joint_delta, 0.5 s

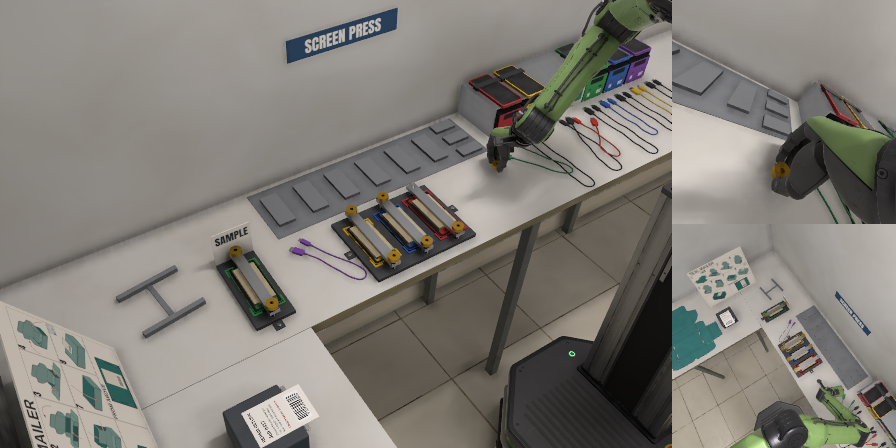R joints -47 40 96 -70 135, 71 -491 33, 0 -1 -100, -34 -94 1, 20, tips 15 30 125, 24 64 125, 7 65 126, -10 42 57. Torso joints 891. Base. Camera 1117 437 1128, -37 -61 -70, -85 52 -1

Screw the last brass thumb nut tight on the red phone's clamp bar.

R598525519444381485t501511497i500496499m500494498r500499500
